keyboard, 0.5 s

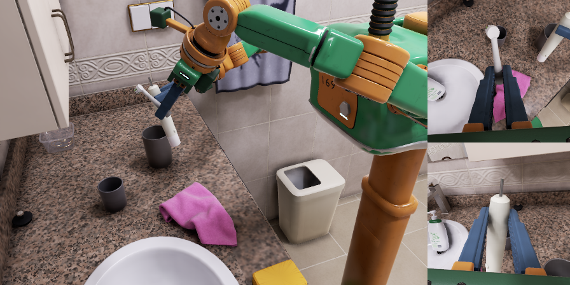R -151 377 767, -84 22 -50, -45 23 86, 26. L -106 310 580, -52 80 31, 35 -13 93, 11. Camera 642, -3 56 83, 100 5 0

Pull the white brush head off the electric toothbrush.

R> a26 r1 w79 i6 e11 j11 x26 L> x10
